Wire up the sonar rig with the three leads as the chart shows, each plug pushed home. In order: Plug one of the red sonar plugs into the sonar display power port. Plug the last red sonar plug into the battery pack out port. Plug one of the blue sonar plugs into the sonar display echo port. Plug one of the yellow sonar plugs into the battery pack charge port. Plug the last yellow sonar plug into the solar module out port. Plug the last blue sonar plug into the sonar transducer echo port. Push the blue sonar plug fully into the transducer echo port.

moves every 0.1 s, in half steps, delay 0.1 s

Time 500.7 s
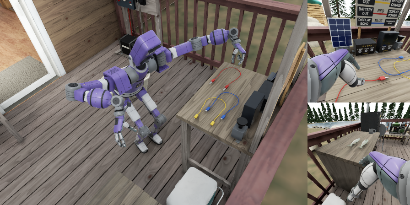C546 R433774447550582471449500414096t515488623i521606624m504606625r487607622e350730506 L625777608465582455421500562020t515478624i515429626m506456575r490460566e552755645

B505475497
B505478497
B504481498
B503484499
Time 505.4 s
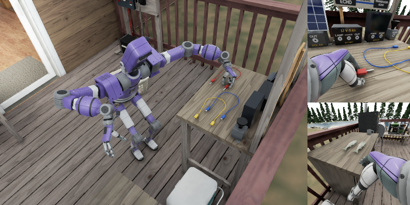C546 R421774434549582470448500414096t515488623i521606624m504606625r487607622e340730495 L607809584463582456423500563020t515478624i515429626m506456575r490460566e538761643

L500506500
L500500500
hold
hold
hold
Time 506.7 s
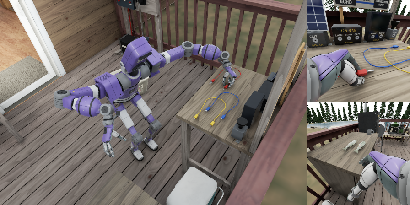C546 R421774434549582470448500414096t515488623i521606624m504606625r487607622e340730495 L607808584463582456423500563012t515473624i515435626m506457575r490460566e538761643

Lt500497500i500506500
Lt500496500i501506499
Lt500496500i501506500
Lt500495499i501507498
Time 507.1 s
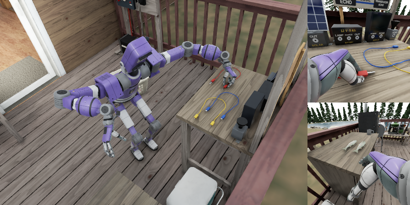C546 R421774434549582470448500414096t515488623i521606624m504606625r487607622e340730495 L607808584463582456423500563007t515471624i516440626m506457575r490460566e538761643

Lt501482494i503520492m500500497r500500497
Lt503469487i506530484
Lt504465484i507532482m500500497r500500497
Lt504464484i507533482m500500497r500500497
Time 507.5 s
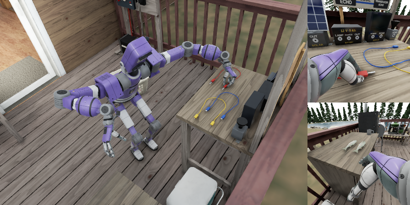C546 R421774434549582470448500414096t515488623i521606624m504606625r487607622e340730495 L607808584463582456423500563005t515469624i516443625m506456572r490460563e538761643

Lm500500497
Lt505465484i507533481m500500497r500500497
Li507534481m500500497r500499497
hold
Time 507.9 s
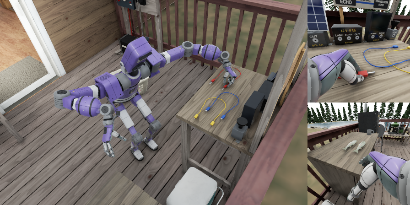C546 R421774434549582470448500414096t515488623i521606624m504606625r487607622e340730495 L607808584463582456423500563004t515469624i516443625m506456568r490459560e538761643

L500498500m500500497r500499497
L500486500
L500470500500498500500m500500497r500499498
L500452496500494500500
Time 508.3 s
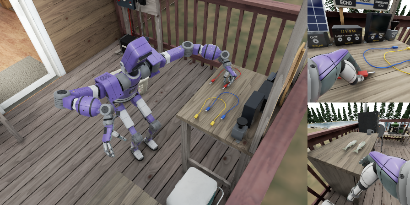C546 R422774434549582470448500414096t515488623i521606624m504606625r487607622e340730495 L608805584464582456422500563004t515469624i516443625m506456565r490458557e537760643

L499444491500490500500
L498456480500482500500m500499498r500499499
L498470469500472500500
L498484464500466500500
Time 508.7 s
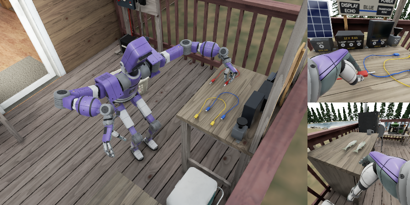C546 R421774434549582470448500414096t515488623i521606624m504606625r487607622e340730495 L608796579470582451414500552005t515469624i516443625m506455563r490457556e535758647

L497492462498464499500
L497494462498464499500
L498494460500462500500
L496494459500462500500
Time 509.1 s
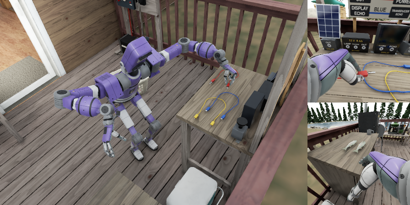C546 R421774434549582470448500414096t515488623i521606624m504606625r487607622e340730495 L607794571485582445404500526005t515469624i516443625m506455563r490457555e532756650

L498496460498464499500
L498496460497464501500
L498498460499464502500
L498500460500462500500
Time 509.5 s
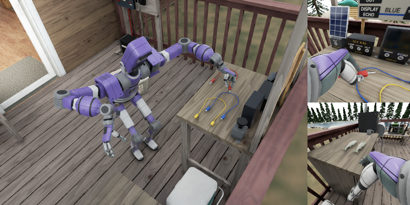C546 R421774434549582470448500414096t515488623i521606624m504606625r487607622e340730495 L607794562500582442400500500005t515469624i516443625m506455563r490457555e534757648

L498500460500462500500
L498500458500462500500
L500502459500464500500
L498504458500464500500
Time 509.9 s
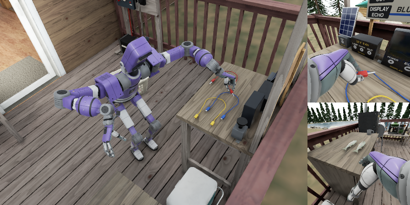C546 R421774434549582470448500414096t515488623i521606624m504606625r487607622e340730495 L607794553515582444404500473005t515469624i516443625m506455563r490457555e540761639

L498506458500464500500
L497506457500462500500t506465484e530520430
L497506457500462500500e528518425
L498508458501464498500e524516423
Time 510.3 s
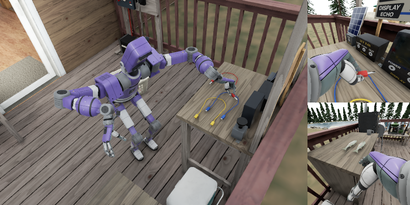C546 R421774434549582470448500414096t515488623i521606624m504606625r487607622e340730495 L607795544530581450415499448005t515469624i516443625m506455563r490457555e546765625

L499510456500464500500
L499508456500464500500
L497510457500464500500
L500508461500468500500
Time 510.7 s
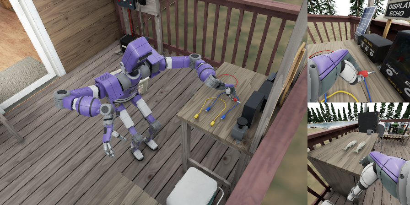C546 R421774434549582470448500414096t515488623i521606624m504606625r487607622e340730495 L607797535542581460432499427005t516469624i516443625m506455562r490457555e549769607

L503508462500472500500
L515508465501480498500
L525508467503488499500
L524506475
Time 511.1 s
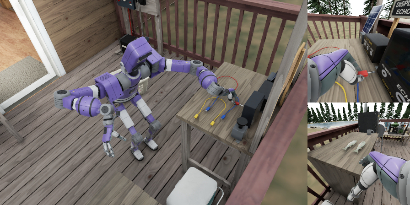C546 R421774434549582470448500414096t515488623i521606624m504606625r487607622e340730495 L611798528548582468445500417005t516469624i516443625m506455562r490457555e549771592

L515504485
L509502495498500499500
hold
L500500500
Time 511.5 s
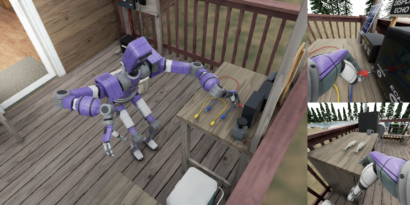C546 R421774434549582470448500414096t515488623i521606624m504606625r487607622e340730495 L613799526548581468445500416005t516469624i516443625m506455562r490457555e548771589

hold
L499500497
L500502489502502501500
L503502484503504503500
L503500488
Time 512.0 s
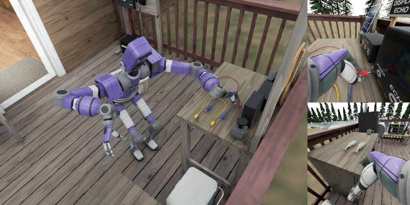C546 R421774434549582470448500414096t515488623i521606624m504606625r487607622e340730495 L613799524548582468444500417005t516469624i516443625m506455562r490457555e548771587

L502498496500502500500
hold
hold
L500502500i507533482
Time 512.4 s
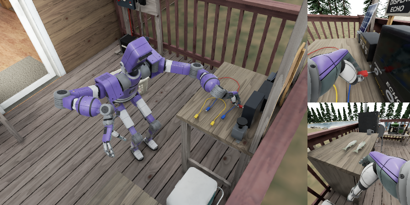C546 R421774434549582470448500414096t515488623i521606624m504606625r487607622e340730495 L613799523547582468443500418005t516469624i516443625m506455562r490457555e548770587

L502502501498500499500
L504500500
L506500496
L505500493
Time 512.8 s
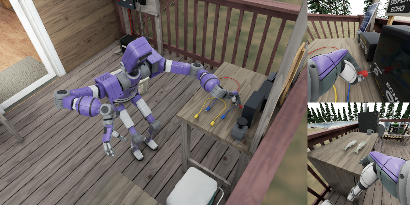C546 R421774434549582470448500414096t515488623i521606624m504606625r487607622e340730495 L614799523547582467443500418005t516469624i516443625m506455562r490457555e548771586

L507500494
L510498491
L513500490
L516500487e496488483
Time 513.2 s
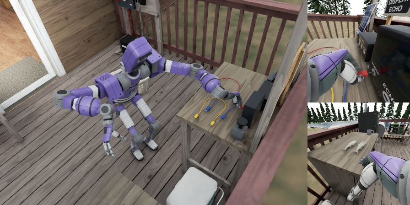C546 R421774434549582470448500414096t515488623i521606624m504606625r487607622e340730495 L616799521547582467443499418005t516469624i516443625m506455562r490457555e547770584

L517500486
L514500488
L507504494501500498500
Lt508465484
